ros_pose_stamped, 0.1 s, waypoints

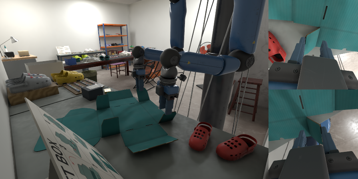R 362 -149 89, 1 7 -100, 0 -100 -7, 40. L 359 163 89, 1 -7 -100, 1 -100 7, 40. Base. Camera 654 641 387, -29 -89 -34, -95 32 -4
right_pose: {position: {x: 0.3617, y: -0.1487, z: 0.0889}, orientation: {x: -0.999, y: -0.002, z: -0.004, w: 0.033}}
right_gripper: {position: 0.0403}
left_pose: {position: {x: 0.3594, y: 0.1628, z: 0.0889}, orientation: {x: 0.999, y: 0.006, z: 0.006, w: 0.034}}
left_gripper: {position: 0.0401}
base: {forward: 0.0000, left: 0.0000, turn_left: 0.000}

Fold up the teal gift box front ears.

right_pose: {position: {x: 0.3612, y: -0.0882, z: 0.0886}, orientation: {x: -0.993, y: -0.002, z: -0.001, w: 0.115}}
right_gripper: {position: 0.0383}
left_pose: {position: {x: 0.3593, y: 0.1022, z: 0.0875}, orientation: {x: 0.993, y: 0.004, z: 0.001, w: 0.114}}
left_gripper: {position: 0.0387}
base: {forward: 0.0005, left: -0.0002, turn_left: 0.000}
